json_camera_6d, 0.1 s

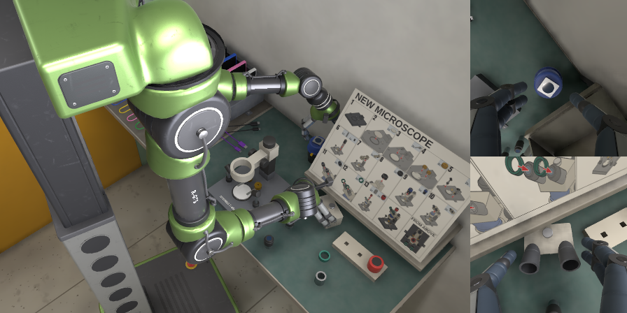R 264 151 1415, 51 39 77, 33 73 -59, 101, tips 0 -60 145, 12 58 147, -12 59 147. L 278 -70 1513, 0 63 78, 100 7 -6, 66, tips 0 42 145, 12 -41 147, -12 -41 147. Base. Camera 1991, 0 -63 -78
{"right": {"position": [0.264, 0.151, 1.415], "rotation": [0.794, -0.557, -0.244, 0.333, 0.734, -0.592], "gripper": 0.101, "thumb": [0.000, -0.060, 0.145], "index": [0.012, 0.058, 0.147], "middle": [-0.012, 0.059, 0.147]}, "left": {"position": [0.278, -0.070, 1.513], "rotation": [0.092, -0.775, 0.625, 0.996, 0.070, -0.061], "gripper": 0.066, "thumb": [0.000, 0.042, 0.145], "index": [0.012, -0.041, 0.147], "middle": [-0.012, -0.041, 0.147]}, "base": [0.000, 0.000, 0.000]}

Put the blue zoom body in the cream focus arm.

{"right": {"position": [0.264, 0.151, 1.415], "rotation": [0.794, -0.557, -0.243, 0.333, 0.734, -0.592], "gripper": 0.102, "thumb": [0.000, -0.060, 0.145], "index": [0.012, 0.059, 0.147], "middle": [-0.012, 0.059, 0.146]}, "left": {"position": [0.278, -0.067, 1.521], "rotation": [0.084, -0.776, 0.625, 0.996, 0.063, -0.055], "gripper": 0.066, "thumb": [0.000, 0.042, 0.145], "index": [0.012, -0.042, 0.146], "middle": [-0.012, -0.041, 0.147]}, "base": [0.000, 0.000, 0.000]}
